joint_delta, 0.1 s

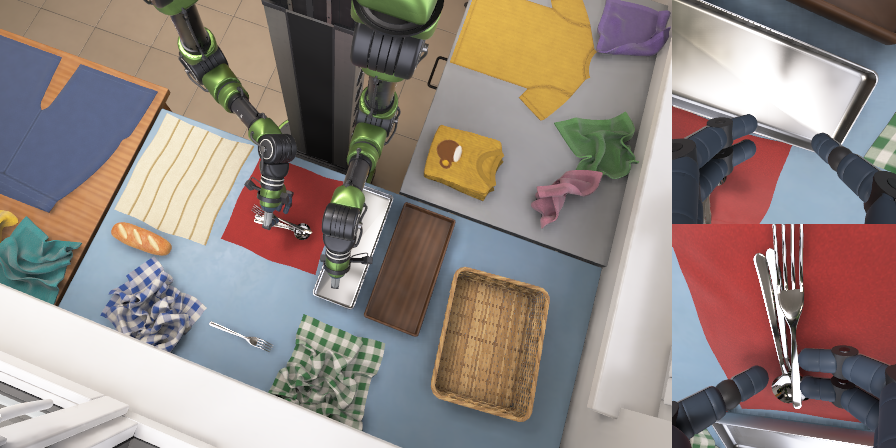R joints -59 -15 117 -44 -69 -112, 349 53 61, 24 16 -96, -97 5 -23, 22, tips 0 -20 130, 12 19 131, -12 19 130. L joints 4 -13 127 -7 -74 -170, 428 260 102, 0 0 -100, 97 26 0, 45, tips 0 31 146, 12 -30 147, -12 -30 147. Torso joints 626. Base. Camera 583 305 1268, -22 -8 -97, -36 93 1

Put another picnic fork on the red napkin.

R506504498503503494501t500500500i500499500m500500500 L500500500500500500501t500500500i500500500m500500500 B500500500
